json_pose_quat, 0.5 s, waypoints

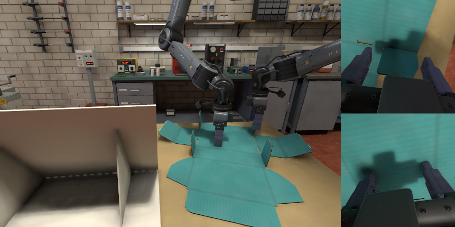R 231 -74 15, 0 0 -100, 99 14 0, 86. L 91 60 47, 1 1 -100, -99 -14 -1, 92. Base. Camera 892 -4 364, -86 -37 -36, -39 92 -1
{"right": {"position": [0.231, -0.074, 0.015], "rotation": [0.000, 0.656, 0.755, -0.001], "gripper": 0.086}, "left": {"position": [0.091, 0.060, 0.047], "rotation": [0.004, -0.754, 0.657, 0.000], "gripper": 0.092}, "base": [0.000, 0.000, 0.000]}

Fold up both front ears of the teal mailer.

{"right": {"position": [0.229, -0.075, 0.007], "rotation": [-0.001, 0.658, 0.753, -0.001]}, "left": {"rotation": [0.002, -0.755, 0.656, 0.000]}}
